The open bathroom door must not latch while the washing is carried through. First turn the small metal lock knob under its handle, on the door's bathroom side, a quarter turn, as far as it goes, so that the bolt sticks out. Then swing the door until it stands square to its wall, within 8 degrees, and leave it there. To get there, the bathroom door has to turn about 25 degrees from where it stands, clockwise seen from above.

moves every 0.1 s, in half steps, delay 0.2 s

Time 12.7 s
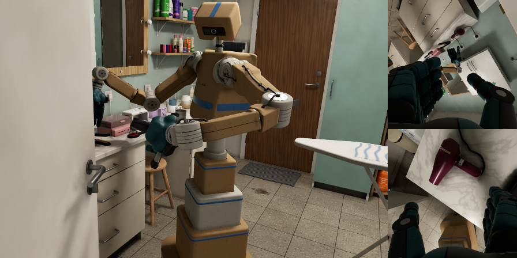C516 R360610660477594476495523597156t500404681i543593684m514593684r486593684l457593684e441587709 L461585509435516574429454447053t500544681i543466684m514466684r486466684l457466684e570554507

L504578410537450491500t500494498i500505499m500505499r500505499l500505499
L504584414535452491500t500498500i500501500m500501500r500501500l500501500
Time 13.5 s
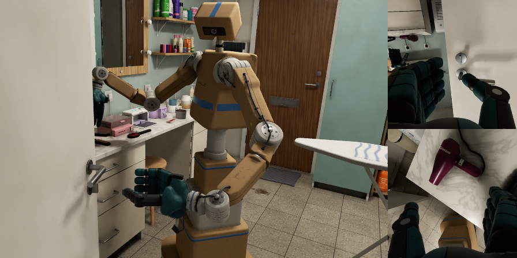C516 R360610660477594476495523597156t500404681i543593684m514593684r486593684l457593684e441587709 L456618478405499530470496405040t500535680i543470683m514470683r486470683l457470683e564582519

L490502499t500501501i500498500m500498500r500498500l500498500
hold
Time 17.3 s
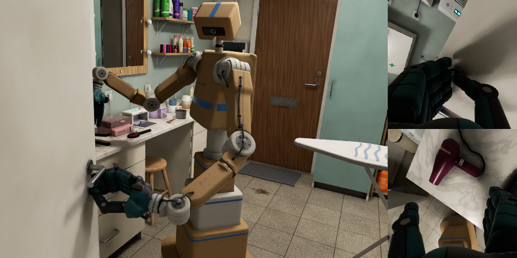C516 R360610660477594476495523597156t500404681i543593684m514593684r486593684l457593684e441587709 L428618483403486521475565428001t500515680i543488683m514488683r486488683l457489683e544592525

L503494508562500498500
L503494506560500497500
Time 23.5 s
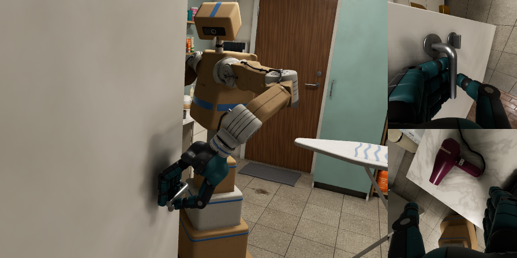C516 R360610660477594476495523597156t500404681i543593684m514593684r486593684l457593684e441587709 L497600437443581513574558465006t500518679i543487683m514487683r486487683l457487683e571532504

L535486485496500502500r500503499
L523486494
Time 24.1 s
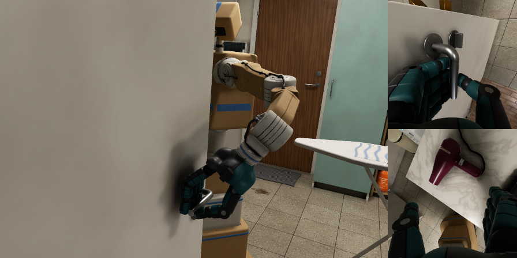C516 R360610660477594476495523597156t500404681i543593684m514593684r486593684l457593684e441587710 L506600431442580512572558461006t500519679i543487683m514487683r486487683l457487683e569535503

hold
hold
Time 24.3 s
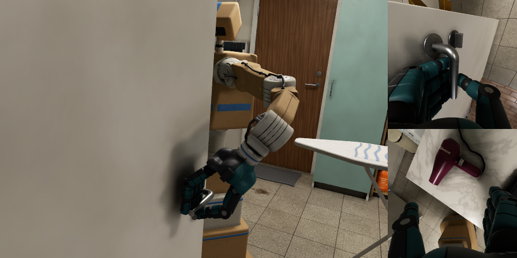C516 R360610660477594476495523597156t500404681i543593684m514593684r486593684l457593684e441587709 L506600431442580512572558461006t500519679i543487683m514487683r486487683l457487683e569535503

Lt500491497i500502499m500502499r500502499l500502499
L505484507t500497499i500501500m500501500r500501500l500501500
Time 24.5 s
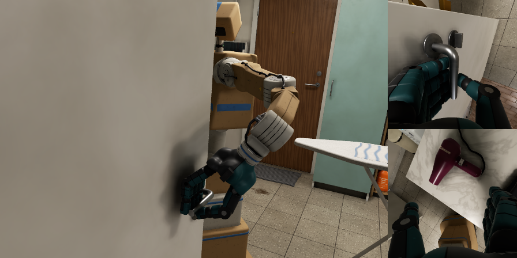C516 R360610660477594476495523597156t500404681i543593684m514593684r486593684l457593684e441587709 L506600431442580512572558461006t500519679i543487683m514487683r486487683l457487683e569535503

Lt500501500i500499500m500499500r500499500l500499500
L507484507i500498500m500498500r500498500l500498500
L512480505t500500499i500498500m500498500r500498500l500497500
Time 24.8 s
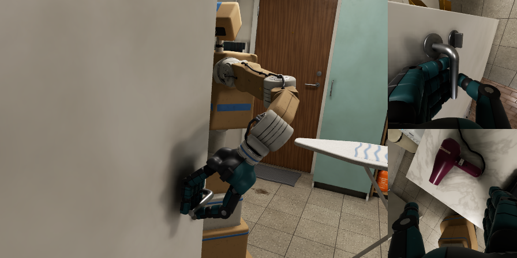C516 R360610660477594476495523597156t500404681i543593684m514593684r486593684l457593684e441587709 L506600431442580512572558461009t500521680i543487683m514487683r486487683l457487683e569535503

R502496502 L520474506t500499498i500497500m500497500r500497500l500497500
L534460505t500501498i500493500m500493500r500493500l500493500
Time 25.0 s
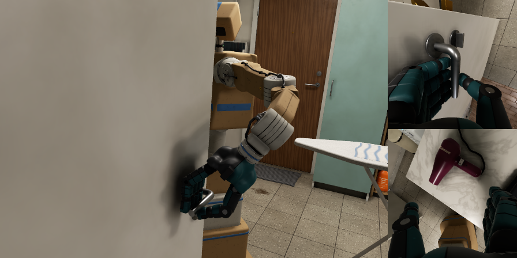C516 R360610660477594476495523597156t500404681i543593684m514593684r486593684l457593684e441587709 L507598431441580511572558462014t500525681i543485683m514485683r486485683l457485683e570534503

L548450504t500507498i500487500m500487500r500487500l500487500
L562450504t500509500i500488501m500488501r500487501l500487501
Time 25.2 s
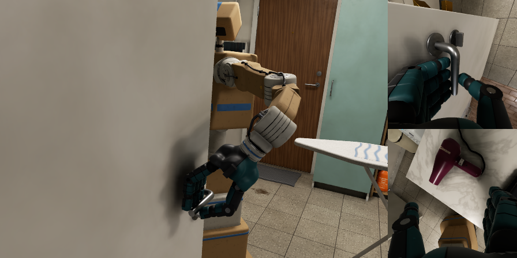C516 R360610660477594476495523597156t500404681i543593684m514593684r486593684l457593684e441587709 L508596431441580511572558462016t500526681i543484683m514484683r486484683l457484683e571531504

L570454502i500491501m500491501
L574460503t500504500
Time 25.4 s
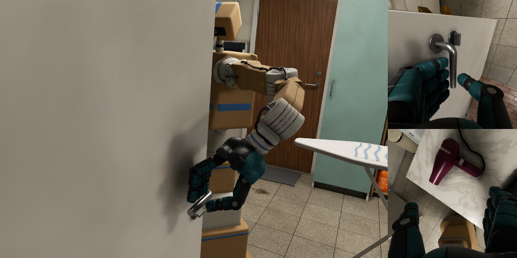C516 R360610661477594476495523597156t500404681i543593684m514593684r486593684l457593684e441587709 L515589430441580511572558461030t500530680i543474683m514474683r486474683l457474683e572527504

L570470504t500502500
L555480509
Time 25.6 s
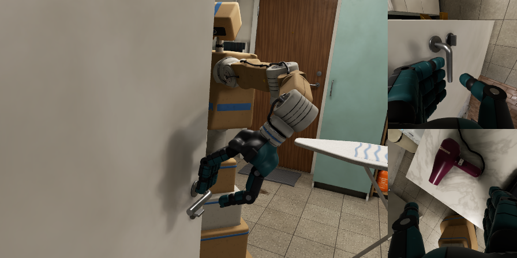C516 R360610660477594476495523597156t500404681i543593684m514593684r486593684l457593684e441587709 L521586429441580511572558462036t500532680i543471684m514471684r486471684l457471684e573524505

L537488511
L519494512
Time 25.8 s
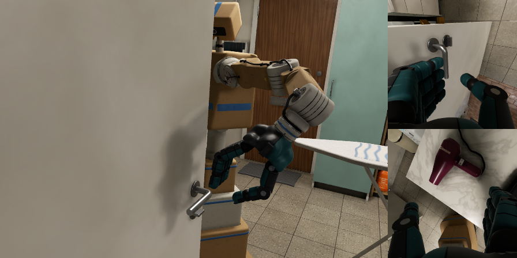C516 R361610660477594476495523597156t500404681i543593684m514593684r486593684l457593684e441587709 L528583428441580511572558462037t500533680i543470684m514470684r486470684l457470684e573523505

hold
hold
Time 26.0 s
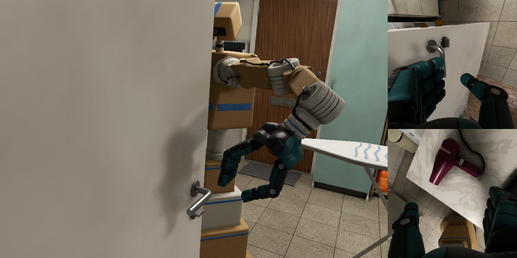C516 R361610660477594476495523597156t500404681i543593684m514593684r486593684l457593684e441587709 L531582429441580511572558462038t500533680i543470684m514470684r486470684l457470684e573523505

L501496510
hold
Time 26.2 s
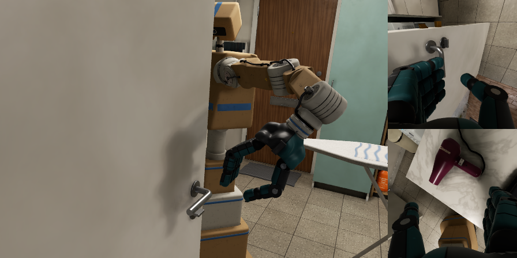C516 R360610660477594476495523597156t500404681i543593684m514593684r486593684l457593684e441587709 L532583429441580511572558462038t500533680i543470684m514470684r486470684l457470684e573524505

hold
hold
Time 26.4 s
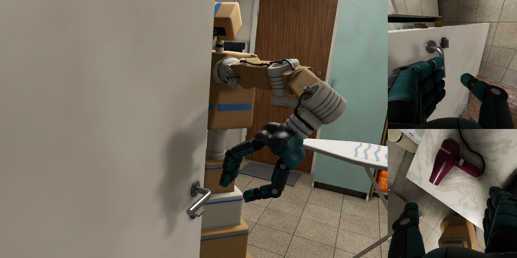C516 R360610660477594476495523597156t500404681i543593684m514593684r486593684l457593684e441587709 L532582429441580511572558462038t500533680i543470684m514470684r486470684l457470684e573524505

hold
hold
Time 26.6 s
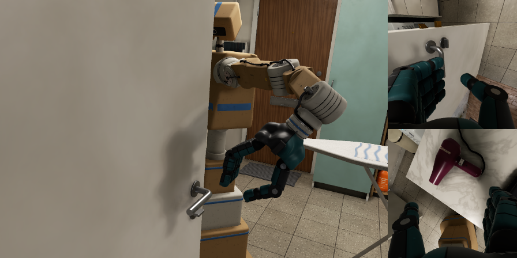C516 R360610660477594476495523597156t500404681i543593684m514593684r486593684l457593684e441587709 L532582429441580511572558462038t500533680i543470684m514470684r486470684l457470684e573524505

hold
hold
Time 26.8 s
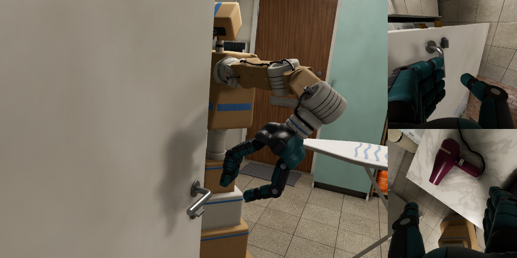C516 R360610660477594476495523597156t500404681i543593684m514593684r486593684l457593684e441587709 L532583429441580511572558462038t500533680i543470684m514470684r486470684l457470684e573524505

hold
hold
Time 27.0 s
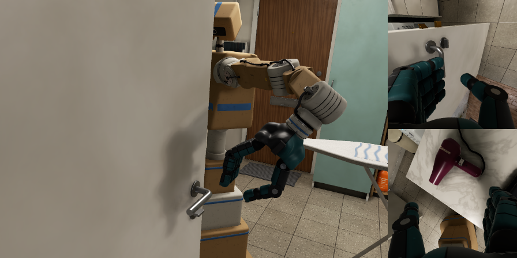C516 R360610660477594476495523597156t500404681i543593684m514593684r486593684l457593684e441587709 L532583429441580511572558462038t500533680i543470684m514470684r486470684l457470684e573524505

done
